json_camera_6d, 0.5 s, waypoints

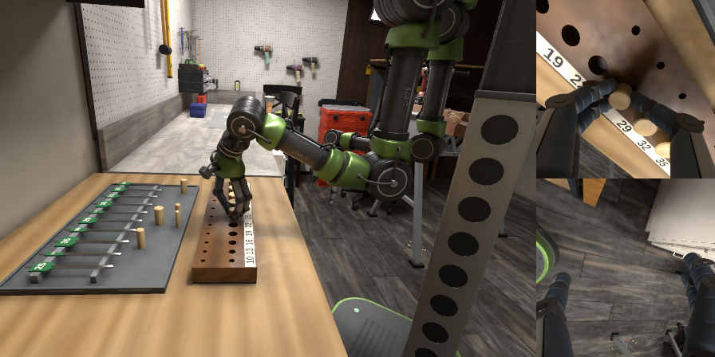R 233 53 1331, -33 77 55, -42 -64 64, 126, tips 0 -75 146, 12 74 147, -12 74 147. L -89 78 748, 5 96 27, -76 -14 64, 13, tips 0 12 142, 12 -18 147, -12 -19 147. Base. Camera 1177, 6 -94 -34
{"right": {"position": [0.233, 0.053, 1.331], "rotation": [-0.844, 0.021, -0.537, -0.424, -0.639, 0.642], "gripper": 0.126, "thumb": [0.000, -0.075, 0.146], "index": [0.012, 0.074, 0.147], "middle": [-0.012, 0.074, 0.147]}, "left": {"position": [-0.089, 0.078, 0.748], "rotation": [-0.650, 0.237, -0.722, -0.758, -0.142, 0.636], "gripper": 0.013, "thumb": [0.000, 0.012, 0.142], "index": [0.012, -0.018, 0.147], "middle": [-0.012, -0.019, 0.147]}, "base": [0.000, 0.000, 0.000]}

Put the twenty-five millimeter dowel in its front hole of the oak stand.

{"right": {"position": [0.234, 0.053, 1.332], "rotation": [-0.844, 0.022, -0.536, -0.424, -0.639, 0.641], "gripper": 0.126, "thumb": [0.000, -0.075, 0.146], "index": [0.012, 0.074, 0.147], "middle": [-0.012, 0.074, 0.147]}, "left": {"position": [-0.089, 0.074, 0.747], "rotation": [-0.650, 0.233, -0.723, -0.759, -0.158, 0.632], "gripper": 0.019, "thumb": [0.000, 0.015, 0.141], "index": [0.012, -0.020, 0.147], "middle": [-0.012, -0.021, 0.147]}, "base": [0.000, 0.000, 0.000]}
